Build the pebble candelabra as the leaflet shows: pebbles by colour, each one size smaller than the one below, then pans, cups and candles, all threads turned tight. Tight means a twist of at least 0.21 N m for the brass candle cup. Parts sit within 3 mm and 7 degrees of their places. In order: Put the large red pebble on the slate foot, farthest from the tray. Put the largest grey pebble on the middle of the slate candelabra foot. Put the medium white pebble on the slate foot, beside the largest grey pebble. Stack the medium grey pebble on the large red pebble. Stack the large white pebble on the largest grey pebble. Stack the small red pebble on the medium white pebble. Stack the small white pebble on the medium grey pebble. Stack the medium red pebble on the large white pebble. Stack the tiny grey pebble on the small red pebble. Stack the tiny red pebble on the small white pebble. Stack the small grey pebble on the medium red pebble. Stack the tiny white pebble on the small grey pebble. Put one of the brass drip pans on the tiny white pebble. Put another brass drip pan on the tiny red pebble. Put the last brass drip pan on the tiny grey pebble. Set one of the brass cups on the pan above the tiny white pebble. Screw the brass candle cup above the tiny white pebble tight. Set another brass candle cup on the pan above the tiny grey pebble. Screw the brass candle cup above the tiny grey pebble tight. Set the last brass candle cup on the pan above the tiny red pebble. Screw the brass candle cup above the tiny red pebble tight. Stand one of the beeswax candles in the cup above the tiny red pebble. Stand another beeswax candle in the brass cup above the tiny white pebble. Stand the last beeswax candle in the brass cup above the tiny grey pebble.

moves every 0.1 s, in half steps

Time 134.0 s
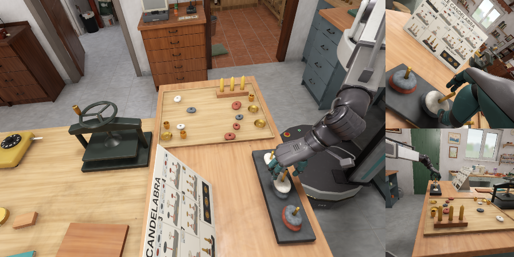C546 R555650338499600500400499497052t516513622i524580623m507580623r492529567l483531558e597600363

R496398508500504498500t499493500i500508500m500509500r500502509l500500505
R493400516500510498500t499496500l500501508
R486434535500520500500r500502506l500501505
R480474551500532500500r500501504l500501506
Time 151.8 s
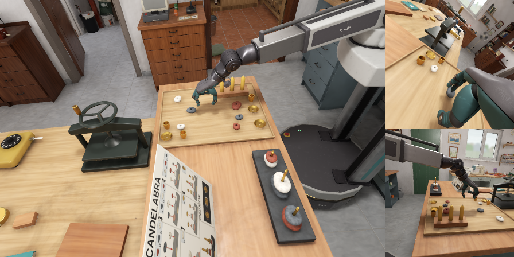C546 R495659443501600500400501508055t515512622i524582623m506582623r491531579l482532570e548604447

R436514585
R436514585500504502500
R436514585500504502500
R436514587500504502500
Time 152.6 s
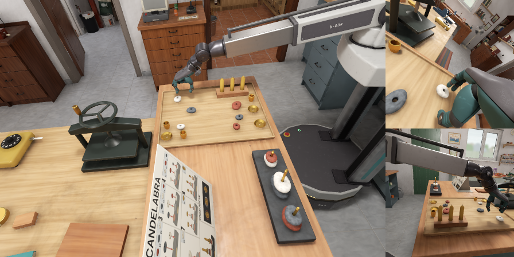C546 R468665478500600500401500514055t515512622i524582623m506582623r491531579l482532570e521610476

R455510560
R468506543500502500500
R483502525
R491500514500502502500
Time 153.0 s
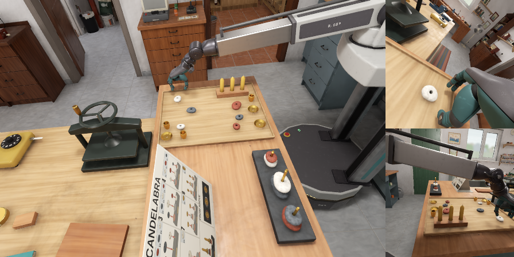C546 R462666486501600500401501515055t515512622i524582623m506582623r491531579l482532570e514612484

R496500506
hold
hold
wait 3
R493514476500504500500
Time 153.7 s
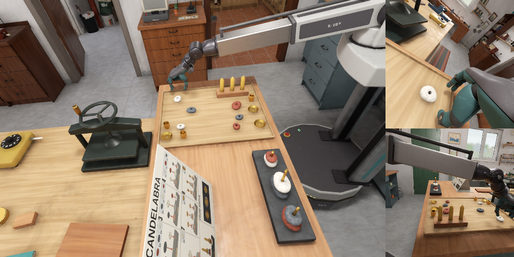C546 R461667486500600500401500516055t515512622i524582623m506582623r491531579l482532570e514612485

R488530451500508500500
R488544453500508500500
R493548472
R496540490
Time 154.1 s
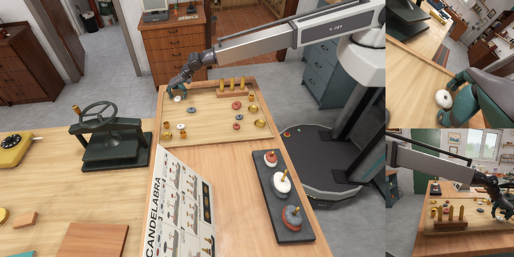C546 R459676477500600500402500520055t515512622i524582623m506582623r491531579l482532570e512619476

R500524498
R502512502
hold
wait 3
Rt500502500i500496500m500497500
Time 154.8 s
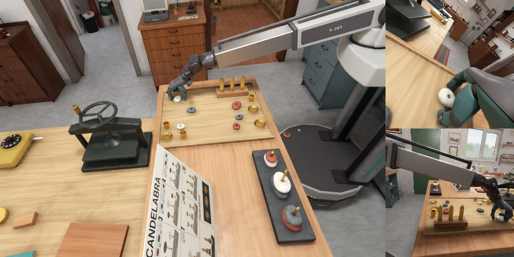C546 R459678477500600500402500520055t515512622i524582623m506582623r491531579l482532570e511622476

Rt500505500i500492500m500493500
Rt500509500i500489500m500490500
Rt500511500i500489500m500489500
Ri500495500m500495500
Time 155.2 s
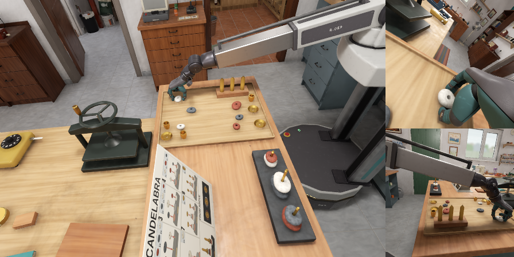C546 R459678477500600500402500520038t515519622i524572623m506572623r491531579l482532570e511622476

Rt500502500i500498500m500495500
Rt500504499i499495499m500497499r500500498l500500499
Rt501513496i499490498m500492497r500499496l501500497
Rt502522493i499486497m500489495l502499496
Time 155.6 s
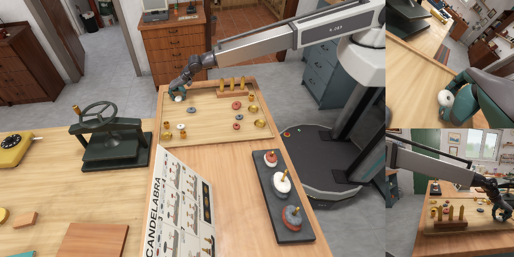C546 R459678477500600500402500520035t515519622i523569623m506569622r491531577l482532569e511622476

Ri499488497m500490496r500499496l502499496
R500488500t502525493i498485497m500488496r500499496l501499496
R500466496r500499496l501499496
R509454476r500499496l501499496
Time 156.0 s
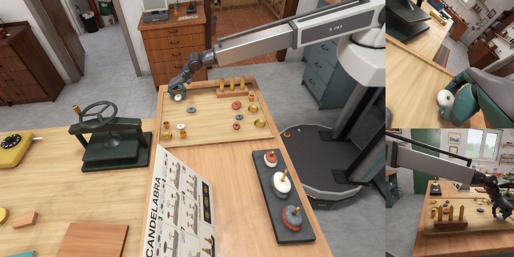C546 R460674476500600500402500520033t516520622i524568623m507568622r492530572l484530563e512619475

R523458445500498500500r500499496l501500496
R534464417r500499496
R540470408500496498500r500499496
R540474406r500499496l500501498
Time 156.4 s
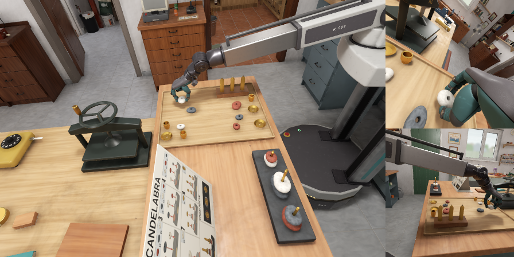C546 R467666459500600500402500518033t515520622i524568623m507567622r492529568l484530559e518612462

R538474406500496500500
R538474404500496500500r500500496
R538476406498496500500
R540476406498496500500
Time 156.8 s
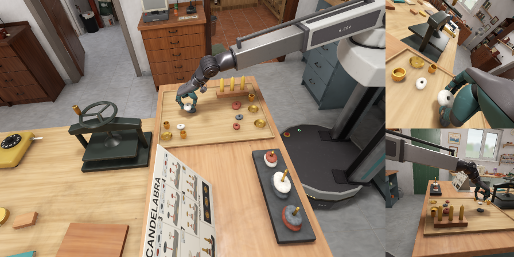C546 R475661438500600500401500516033t515520622i524568623m507567622r492528565l483531557e526608445

R540476406498496498500
R540474408500496498500
R540476408500496500500
R542476406498496500500
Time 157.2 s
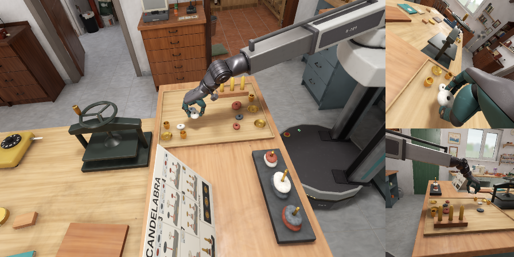C546 R484656418500600501401500513033t515520622i524568623m507567622r492528565l483531557e535603428

R544478406498496498500
R546480408500496498500
R548482410500496500500
R548482410498496500500
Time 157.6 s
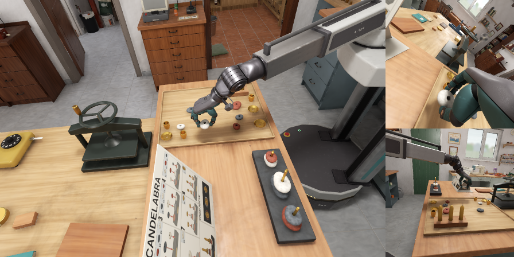C546 R495652398500600501401500510033t515520622i524568623m507567622r492528565l483531557e544600412

R550484410498496500500
R552486412500496500500
R554486412500496500500
R554488412498496498500
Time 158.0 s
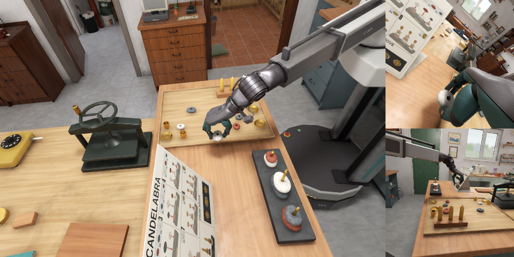C546 R506649378499600501400499508033t515520622i524568623m507567622r492528565l483531557e554597396

R554490412498496498500
R556490412500496498500
R558490415500496500500
R560492415498496500500
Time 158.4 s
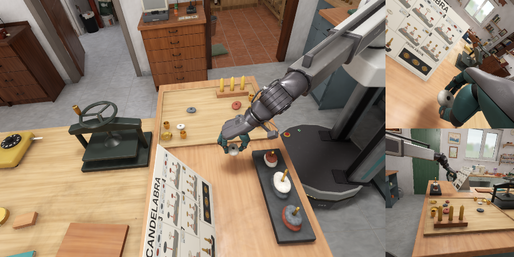C546 R518647359500600501400499505033t515520622i524568623m507567622r492528565l483531557e564595380

R562494415498496500500
R562494417500494498500
R562494419
R562494417498496500500
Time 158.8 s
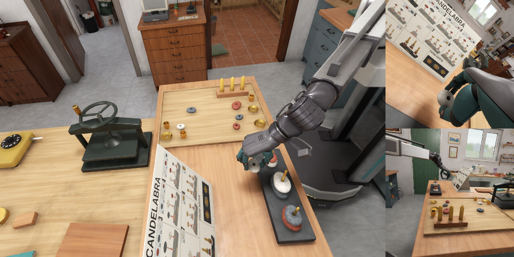C546 R532646341500600501400500502033t515520622i524568623m507567622r492528565l483531557e575594365

R562496417498496500500
R564496417500496498500t503526492m499489497r500501497
R562496419500496498500
R562496421
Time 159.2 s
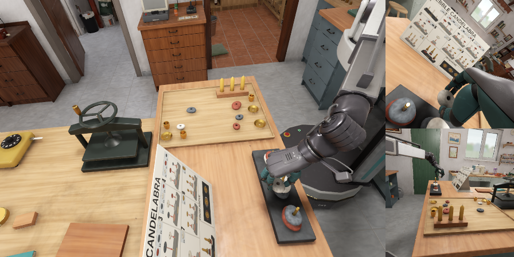C546 R546646323500600501400500499033t516520622i524568623m506567623r492529564l483531557e586594349

R558496423498496500500
R549496436
R534498456
R521500473500498498500
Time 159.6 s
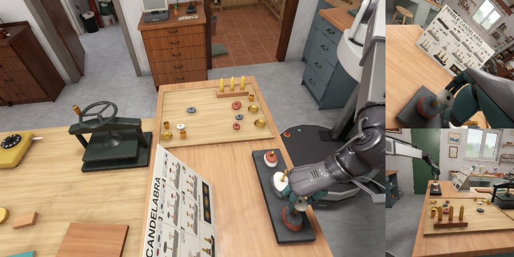C546 R556645310500600500400500497033t516520622i524568623m506567623r492529564l483531557e595593337

R509506488
R502506498
hold
R498498502498500500500
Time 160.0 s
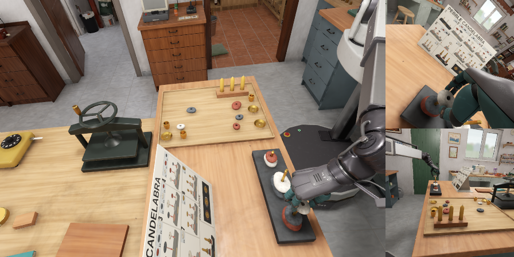C546 R556646309500600500400500497033t516520622i524568623m506567623r492529564l483531557e596594336

R498498502
hold
hold
R496504502
R494510502
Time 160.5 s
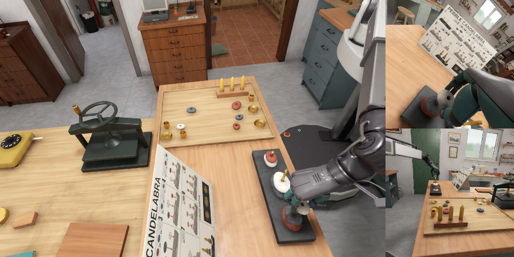C546 R556647309500600500400500497033t516520622i524568623m506567623r492529564l483531557e596594336

R494510502
R496508502
R496506502
R496506504
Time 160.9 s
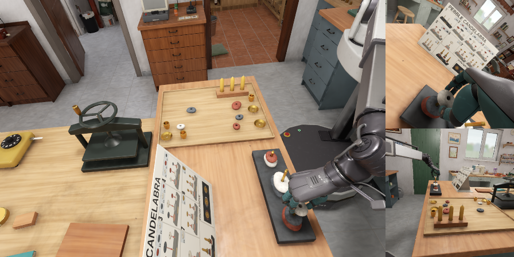C546 R555649309500600500400500497033t516520622i524568623m506567623r492529564l483531557e595596336

R498506504t501525493
hold
R498500502
hold
hold
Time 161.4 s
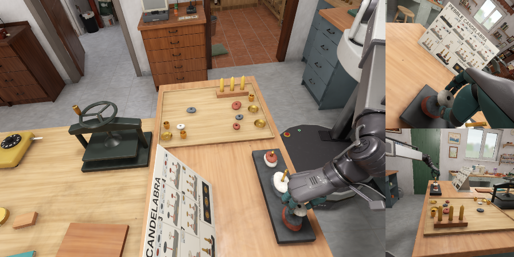C546 R555650309500600500400500497033t515520622i524568623m506568623r492529564l483531557e595597336

hold
R500502502
R500506502
R498506502
hold
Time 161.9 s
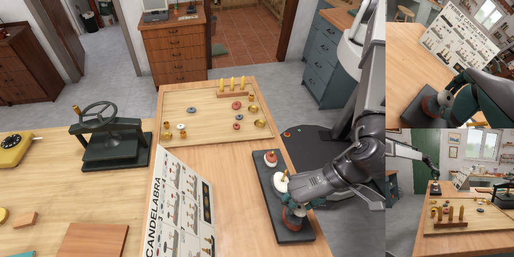C546 R555651309500600500400500497033t515520622i524568623m506568623r492529564l483531557e595598336

hold
hold
R500514502
R500530502
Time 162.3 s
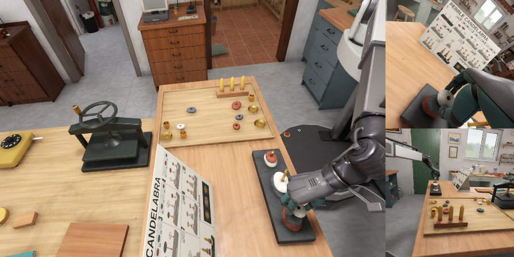C546 R556653309500600500400500497033t515520622i524568623m506568623r492529564l483531557e595599336

R498536502
R498532502
R498524502
R500516502
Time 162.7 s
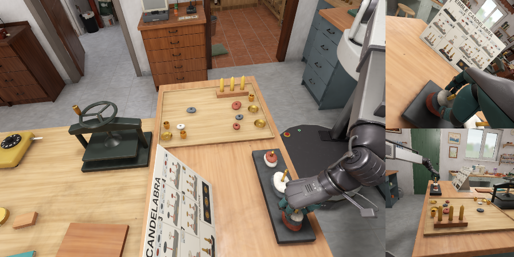C546 R555660309500600500400500497033t515520622i524568623m506568623r492529564l483531557e595605336

R500506502
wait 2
R498498502t501513497i499493499m500494498r500500499
Rt500501500i500501500m500501500r500500499l500500499
R498496502t500499500r499500500l500500499
R498490502r499500500l500500501
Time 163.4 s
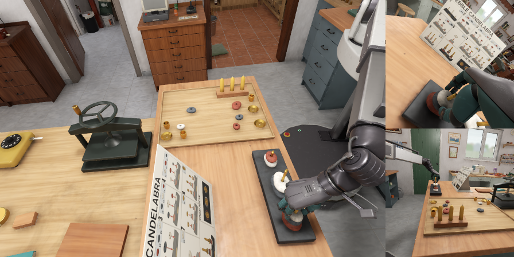C546 R555660309500600500400500497037t515518622i524570623m506569623r492529564l483531556e595606336

R498470502t500499500i500501500m500501500r500501500l500500501
R498448504r501500500
R498422508t500496500i500505500m500505500l501500501
R497408520t500494500i500509500m500510500r500500503l500500506
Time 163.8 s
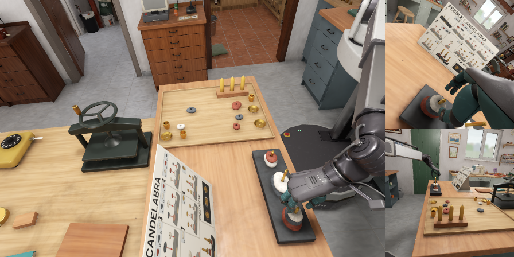C546 R555647310500600500400500497042t515516622i524573623m506573623r493529565l483531557e595597336

R492426554500504500500t500492500i500512500m500512500r499500503l500500509
R486452587500510500500t500492500i500511500m500511500r499501510l500500505
R483474605500512500500t500496500l500501507
R485482611502510500500t500499500r499502506l500501506
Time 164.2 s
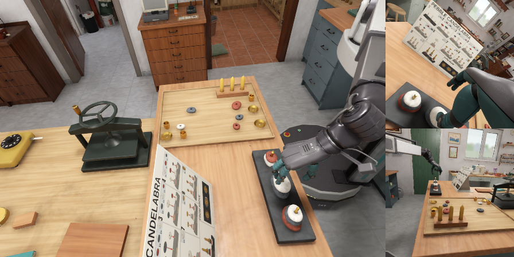C546 R553638328500600499400500503063t515508622i524586623m506585623r492530575l483531566e595587350

R483486611502510500500t500501500r499502504l500501506
R483486611500512500500l500501502
R483488611500512498500r500500501l500501502
R483490613502510498500
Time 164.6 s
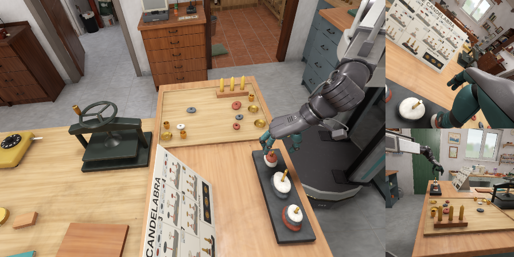C546 R550635349500600499401500510062t515509622i524586623m506585623r491532578l482532569e593585370

R483492611502510500500
R485496613502512500500l500500501
R485502613502512500500
R483508611502512500500
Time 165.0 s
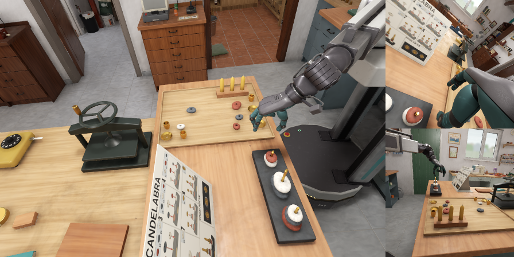C546 R547635375500600500402500519062t515509622i524586623m506585623r491531578l482532570e592584389

R483512611500510500500
R483516609500510500500
R485522609502512500500
R485526607502512500500
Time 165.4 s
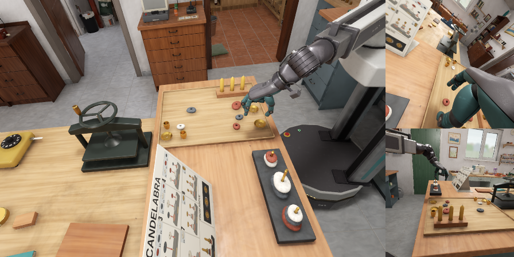C546 R543639398500600500404500527062t515509622i524586623m506585623r491531578l482532570e591587408

R485532607502510500500
R483536605500510500500
R483540605500510500500
R485544603502510500500
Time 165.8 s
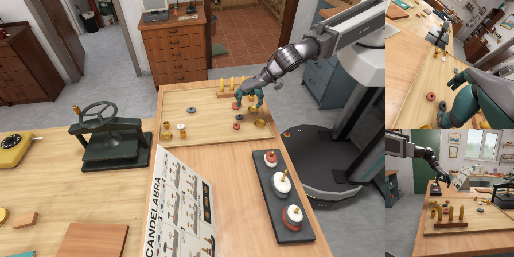C546 R540647421500600499406501533062t515509622i524586623m506585623r491531578l482532570e589593425

R485546603502510500500
R485546601502510500500
R485546603502510500500
R485546601502512502500
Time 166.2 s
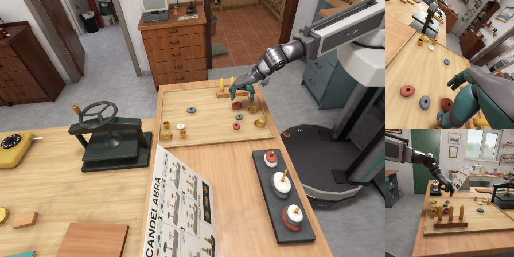C546 R537657442501600500408501540062t515509622i524586623m506585623r491531578l482532570e587601441

R486544597500510502500
R488542594500510500500
R489532574502508500500
R492522552502506500500
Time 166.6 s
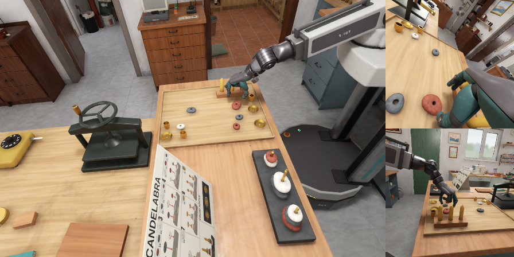C546 R535665459500600500411500546062t515509622i524586623m506585623r491531578l482532570e585608454

R495514532
R497508518
R498504508
hold
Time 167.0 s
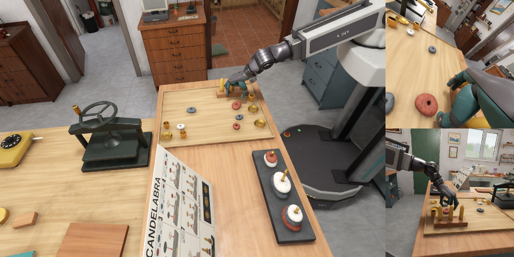C546 R535666463500600500412500547062t515509622i524586623m506585623r491531578l482532570e584609457

hold
hold
hold
R503514478500498500500
R508530456500496500500
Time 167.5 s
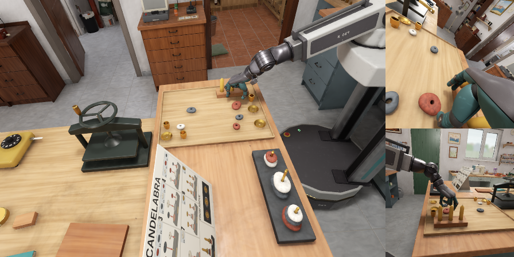C546 R535668459500600500411500546062t515509622i524586623m506585623r491531578l482532570e585610456

R508542460500496500500
R503546478
R500536492498498500500
R500524500
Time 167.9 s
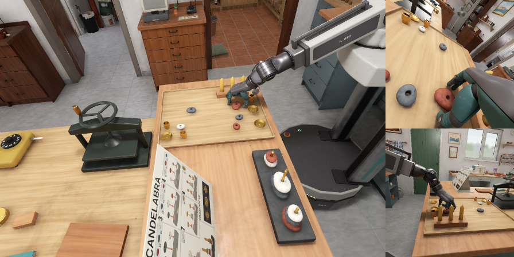C546 R536676455500600500410500544062t515509622i524586623m506585623r491531578l482532570e585618451

hold
hold
R498500502
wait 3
Rt500503500i500498500m500496500
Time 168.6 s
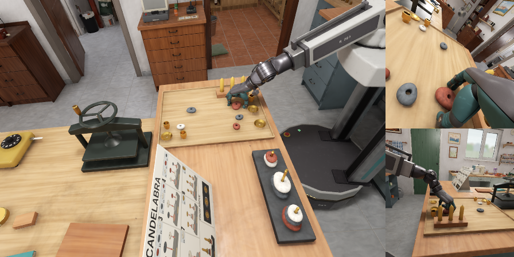C546 R536677455500600500410500544062t515509622i524586623m506585623r491531578l482532570e585619452

Rt500507500i500495500m500493500
Rt500510500i500492500m500490500
Rt500510500i500490500m500489500
Ri500491500m500494500
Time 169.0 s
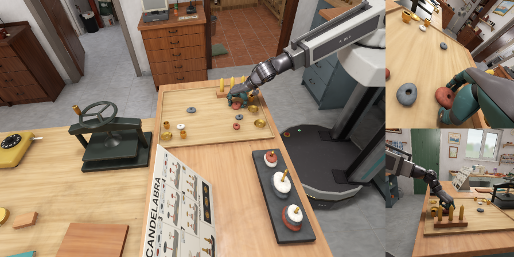C546 R536677455500600500410500544044t515518622i524578623m506576623r491531578l482532570e585619452

Rt500499500i500496500m500498499
Rt500503499i499496499m500494498r500500498l501500499
Rt501514496i499491498m500489496r500499496l501499496
Rt502523494i499488498m500487496l502499496
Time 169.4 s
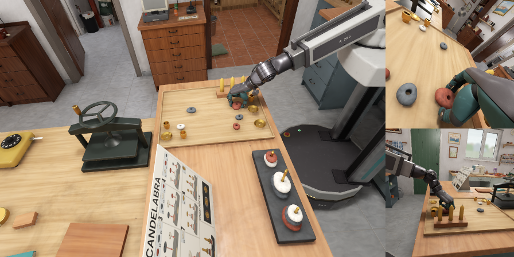C546 R536677455500600500410500544041t515517622i524573623m506573623r491531577l482532568e585619452

Ri499490499r500499496l502499496
R500488500t502525493i499487498m500485496r500499496l501500496
R500466498r500499496l501499496
R503446482500498500500t502525493r500499496l501499496
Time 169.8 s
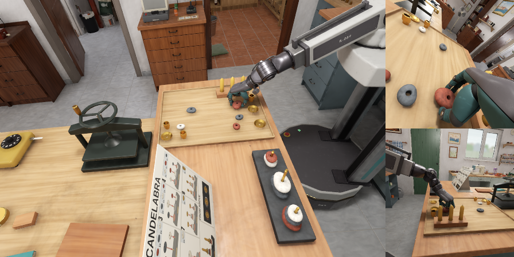C546 R536674454500600500410500544039t515518622i524572623m507572623r492530572l483531563e586616451

R506438452500494500500i498487498r500499496l501500496
R511438426500490500500
R512440416500490500500m499486496r500499496l500500498
R512442414500490500500
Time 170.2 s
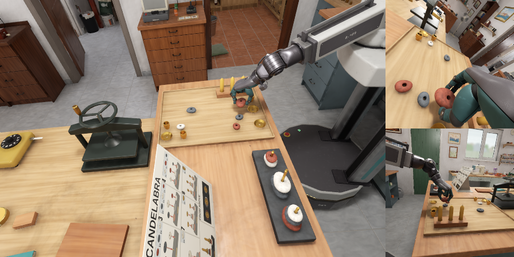C546 R538661441499600500408499539039t515518622i524572623m506572623r492529569l484531559e588606442

R512442412500488498500r500500496l500500498
R514442413498488498500
R514442413498488500500
R514446413498490500500r500500497
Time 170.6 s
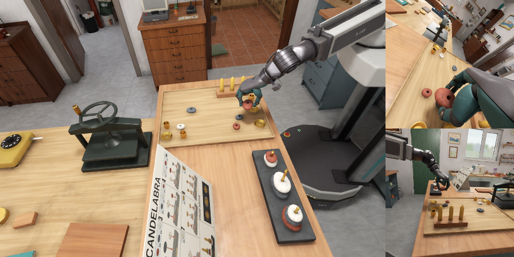C546 R542649421500600501405499531039t515518622i524572623m506572623r492529566l483531556e591595428

R512450410498490498500
R512454404498488498500
R512460404498486500500
R514468403500486500500
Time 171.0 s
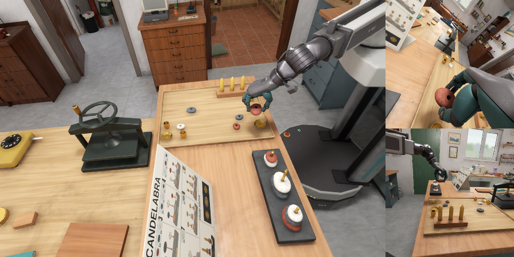C546 R545639401500600500403500523039t515518622i524572623m506572623r492528565l483531556e593588413

R515474399500488500500
R515482397498488500500
R515488397498488500500
R515496399498488500500
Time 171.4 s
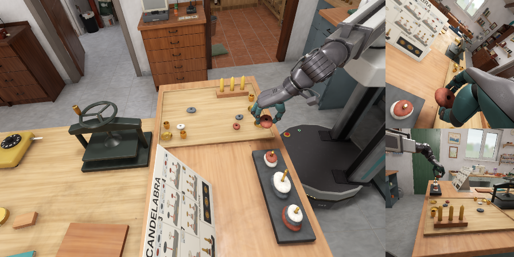C546 R549635379500600501401499514039t515518622i524572623m506572623r492528565l483531556e595584396

R515504399498486498500
R515508399498486498500
R515508399498488500500
R515510399498488500500
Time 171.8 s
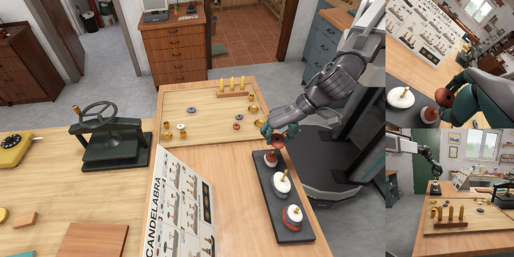C546 R552636357500600501400500505039t515518622i524572623m506572623r492528565l483531556e596585378

R514510405498488500500
R512508418498490500500
R509506442498492500500
R503506468498494500500
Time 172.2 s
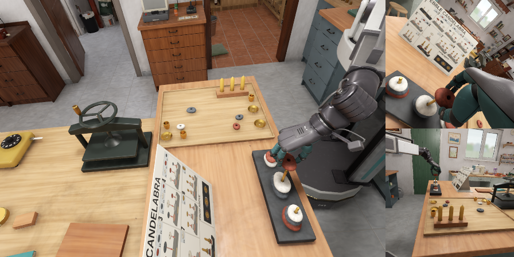C546 R555638340500600501400500499039t515518622i524572623m506572623r492528565l483531556e597587364

R501506488
R498506498
hold
hold
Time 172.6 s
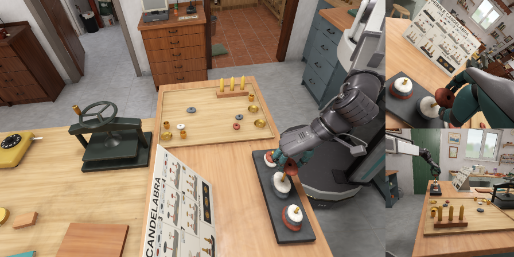C546 R555640337500600500400500497039t515518622i524572623m506572623r492528565l483531556e597588362

hold
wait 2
R498502502
R498508502
R498510502
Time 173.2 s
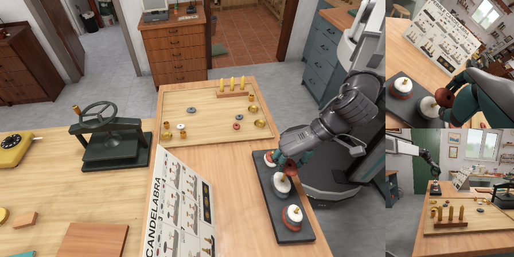C546 R555641337500600500400500497039t515518622i524572623m506572623r492528565l483531556e597589362

R498508504
R498506504
R496506504
R496506502
